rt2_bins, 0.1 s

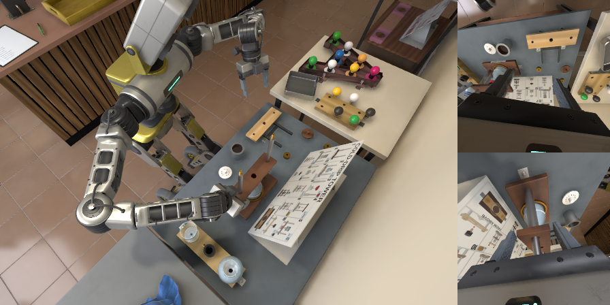R 463 -215 887, 14 54 -83, -97 25 0, 76. L 359 176 1003, 29 -19 -94, 56 83 0, 83. Base. Camera 586 -487 1729, -23 43 -87, 90 44 -2

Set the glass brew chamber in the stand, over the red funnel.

0 128 127 130 128 128 128 80 128 128 128 128 128 128 63 128 128 128
